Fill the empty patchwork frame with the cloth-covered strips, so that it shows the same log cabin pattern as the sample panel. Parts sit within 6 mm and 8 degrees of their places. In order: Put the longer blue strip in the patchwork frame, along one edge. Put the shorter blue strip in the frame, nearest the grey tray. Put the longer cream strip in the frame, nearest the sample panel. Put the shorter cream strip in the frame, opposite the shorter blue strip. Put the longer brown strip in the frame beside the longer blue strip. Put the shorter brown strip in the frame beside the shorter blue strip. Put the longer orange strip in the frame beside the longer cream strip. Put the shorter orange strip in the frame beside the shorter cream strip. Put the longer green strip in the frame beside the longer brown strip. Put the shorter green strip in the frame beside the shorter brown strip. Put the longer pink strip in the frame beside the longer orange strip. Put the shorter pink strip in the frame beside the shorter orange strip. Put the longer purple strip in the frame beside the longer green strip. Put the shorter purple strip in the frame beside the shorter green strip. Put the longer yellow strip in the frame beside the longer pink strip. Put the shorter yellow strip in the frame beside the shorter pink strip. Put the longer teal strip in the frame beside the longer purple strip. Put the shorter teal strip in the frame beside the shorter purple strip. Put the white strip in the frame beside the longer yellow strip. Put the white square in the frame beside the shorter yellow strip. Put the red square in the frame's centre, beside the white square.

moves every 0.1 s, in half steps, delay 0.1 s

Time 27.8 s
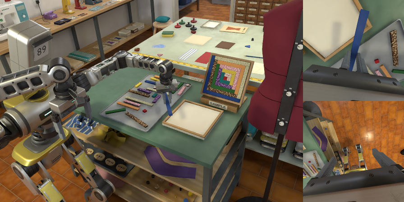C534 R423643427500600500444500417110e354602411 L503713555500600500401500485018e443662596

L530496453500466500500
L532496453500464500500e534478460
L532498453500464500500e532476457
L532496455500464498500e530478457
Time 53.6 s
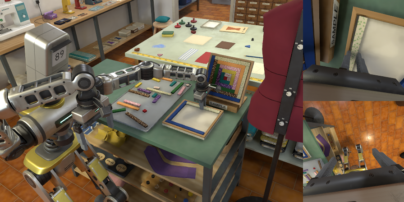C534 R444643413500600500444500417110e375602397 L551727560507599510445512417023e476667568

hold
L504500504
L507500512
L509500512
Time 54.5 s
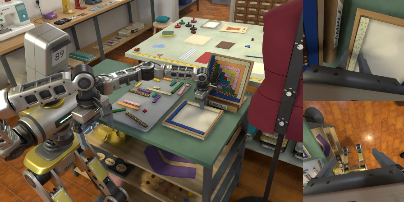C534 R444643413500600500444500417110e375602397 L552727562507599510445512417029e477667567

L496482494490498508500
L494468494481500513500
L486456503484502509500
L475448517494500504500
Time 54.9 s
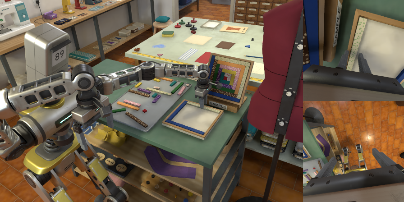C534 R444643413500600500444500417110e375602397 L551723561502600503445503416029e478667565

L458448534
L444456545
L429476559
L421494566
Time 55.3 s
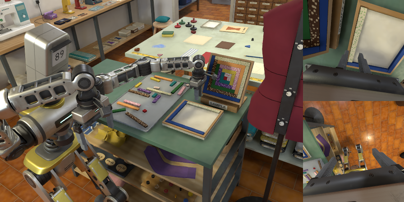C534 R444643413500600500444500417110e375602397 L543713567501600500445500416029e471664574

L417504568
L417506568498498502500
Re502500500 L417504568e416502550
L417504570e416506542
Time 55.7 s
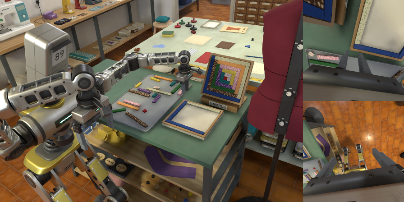C534 R444643413500600500444500417110e375602397 L526712581500600500446500416029e454663589

L417506568500498500500e414504536
L415504568e415500530
L415504568e417502524
L417504568
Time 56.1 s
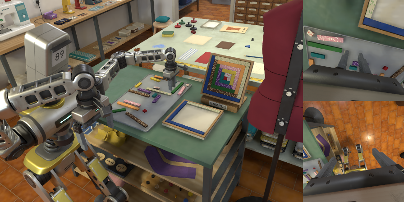C534 R444643413500600500444500417110e375603397 L508713596501600500447500415029e436663597

L417504568
L419504566500498502500
L433502557
L450502542
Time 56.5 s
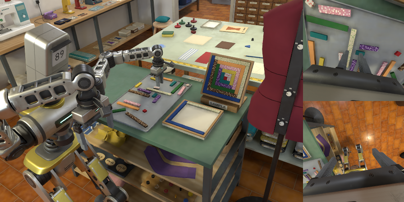C534 R444643413500600500444500417110e375602397 L490714610500600500447500415029e419663600

L473502523
hold
hold
L500500500
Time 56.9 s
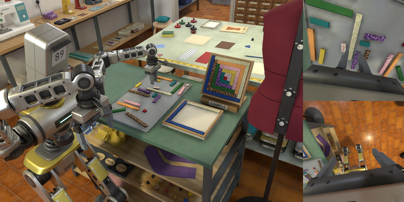C534 R444643413500600500444500417110e375602397 L483714616500600500447500415029e413663600

hold
hold
hold
Re502500500 L524536491e520516501
L545568484
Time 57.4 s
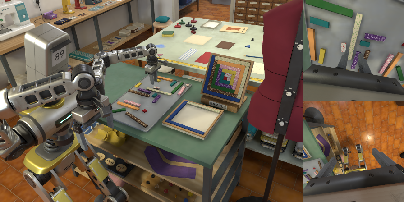C534 R444643413500600500444500417110e375602397 L483715616500600500447500415029e413663600

L537574488
L512558497
L500534502
L500514500
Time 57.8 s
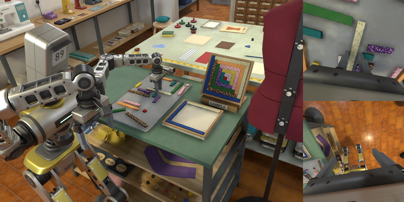C534 R444643413500600500444500417110e375603396 L489729614499600500447499415029e419667599

hold
hold
hold
L500500500500500500471
hold
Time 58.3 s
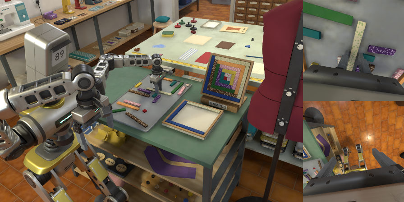C534 R444643413500600500444500417110e375603396 L489730614500600500447500415029e419667599

hold
hold
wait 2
L500484500
L500466498
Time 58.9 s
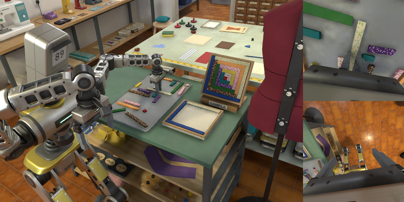C534 R444643413500600500444500417110e375603396 L489730614500600500447500415018e419667599

L506452492500504500500
L513446483500510500500
L524444467500518500500
L534448454500526500500e530496497
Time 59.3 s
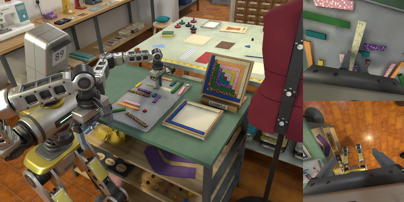C534 R444643413500600500444500417110e375603396 L491719611500600500443500418018e420665599

L543468442500532500500e540500496
L549488436500534500500e546500494
L551498432500536500500e550500492
L551498430500538500500
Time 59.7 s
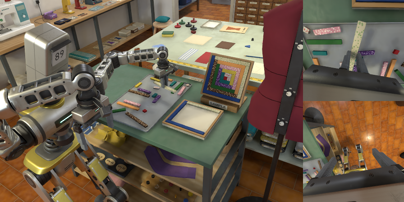C534 R444643413500600500444500417110e375602396 L500713599500600500426500433018e427664599

L549498430500538500500
L549498432500536500500
L551498432500536498500
L551496432500538498500
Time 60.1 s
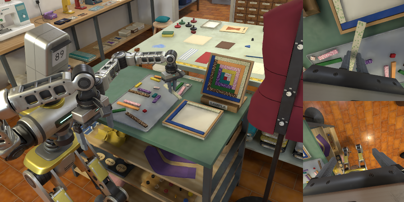C534 R444643413500600500444500417110e375603397 L511713584500600500410500456018e439664596

L551496432500538500500
L549498432500536500500
L549498432500536500500
L551498432500538500500
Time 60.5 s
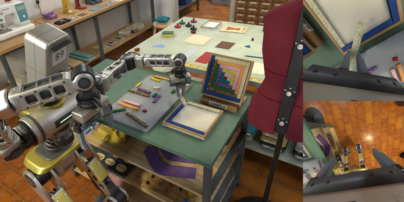C534 R444643413500600500444500417110e375603397 L522712570500600500402500482018e452663590

L551498430500538500500
L551498430500536498500
L551496432498536498500
L549496432498536498500
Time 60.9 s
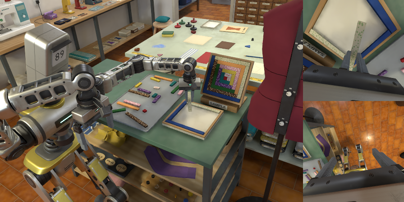C534 R444643413500600500444500417110e375603397 L533712555500600500401500510018e464664581

Re500500498 L549498432500538500500e553494442
L551498432502538500500
L551496432500536498500
L549498434500536498500
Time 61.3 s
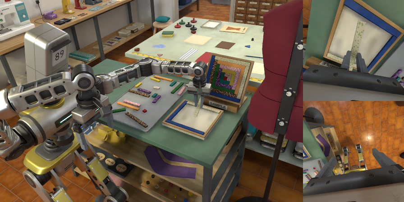C534 R444643413500600500444500417110e375602396 L544711540499600500407500537018e476663568

L541498446500530498500
L530498457500522500500
L517500477500512500500
L506500492
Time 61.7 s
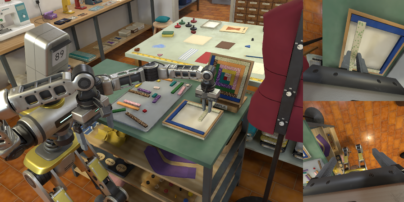C534 R444643413500600500444500417110e375603396 L552711530500600500416500555018e484663555

hold
hold
hold
L514540495495500486500
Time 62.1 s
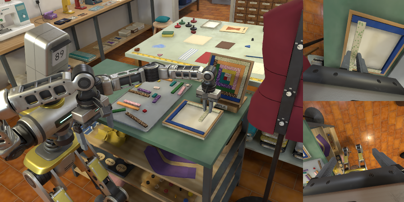C534 R444643413500600500444500417110e375603396 L552711530500600500417500555018e484663553

L526576491491500476500
L518574495495500480500
L506546496500500490500
L498522496502500496500
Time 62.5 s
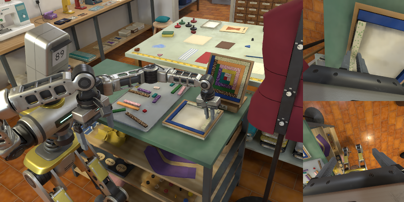C534 R444643413500600500444500417110e375603396 L556723528512599497418512555018e482667558

L496510496
L498508498496500502500
L498508498492500506500
L500506500492500506500
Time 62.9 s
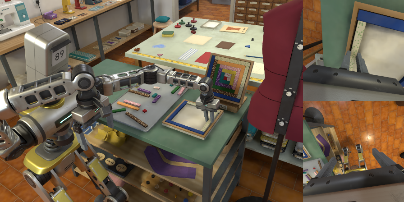C534 R444643413500600500444500417110e375603396 L555726528512599496418513555018e482669558

Le504494496
hold
L500500500
hold
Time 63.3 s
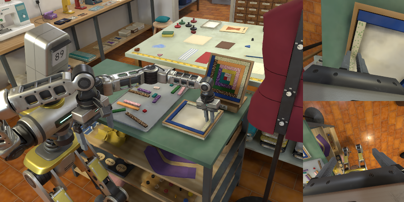C534 R444643413500600500444500417110e375603396 L555727528510599493417513555018e482668557

hold
L500500500500500500511
hold
hold
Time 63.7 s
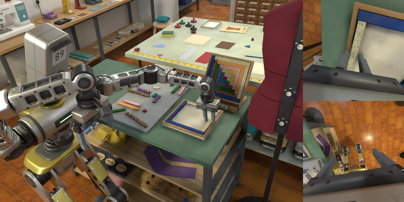C534 R444643413500600500444500417110e375603396 L555727528510599493417513555029e482668557

hold
hold
L508500494
L514500491
L510498490
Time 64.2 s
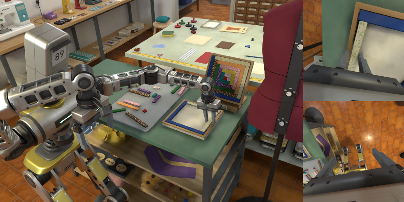C534 R444643413500600500444500417110e375603396 L556727527510599493417513555029e483668557

hold
hold
hold
hold
hold
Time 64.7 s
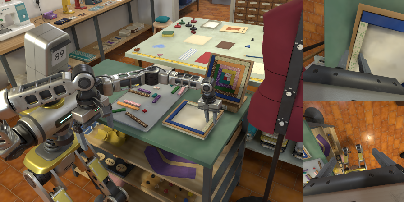C534 R444643413500600500444500417110e375603396 L557727526510599493417512555030e484668555

L498500502
L496496504502500502500
L494484506507500512500
L494468506513500519500
L488454501511496515500
